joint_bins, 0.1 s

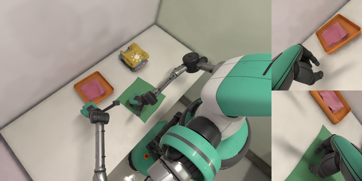R joints 61 19 -95 106 28 -80 80, 361 65 19, -16 -5 -99, 96 22 -17, 18, tips 15 24 124, 15 71 125, 6 43 74, -10 40 66, -21 39 60. L joints 30 78 -37 122 51 -57 42, 461 293 152, -1 0 -100, -100 8 1, 6, tips 15 -31 125, 15 -62 125, 6 -43 74, -10 -41 66, -22 -39 59. Torso joints 279. Base. Camera 158 403 992, 26 -39 -88, -72 -69 10

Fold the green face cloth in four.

128 129 128 129 129 128 128 57 128 127 128 128 129 128 128 128 128 128 128 128 128 128 128 128 128 128 128 128 128 128 22 128 129 128 128 127 128 128 128 128 128 128 128 128 128 128 128 128 128 128
